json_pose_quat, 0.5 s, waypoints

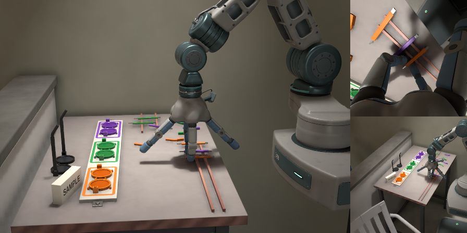R 358 -163 24, 0 0 -100, 14 99 0, 18, tips 0 -19 158, 124 0 138, 0 19 157, -124 0 138. Base. Camera 657 936 494, -22 -93 -31, -97 23 0
{"arm": {"position": [0.358, -0.163, 0.024], "rotation": [0.001, -0.072, -0.997, -0.001], "gripper": 0.018, "thumb": [0.000, -0.019, 0.158], "index": [0.124, 0.000, 0.138], "middle": [0.000, 0.019, 0.157], "ring": [-0.124, 0.000, 0.138]}, "base": [0.000, 0.000, 0.000]}

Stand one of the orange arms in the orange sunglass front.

{"arm": {"position": [0.358, -0.163, 0.018], "rotation": [-0.001, -0.069, -0.998, -0.001], "thumb": [0.000, -0.018, 0.158], "index": [0.124, 0.000, 0.137], "middle": [0.000, 0.019, 0.158], "ring": [-0.124, 0.000, 0.137]}}
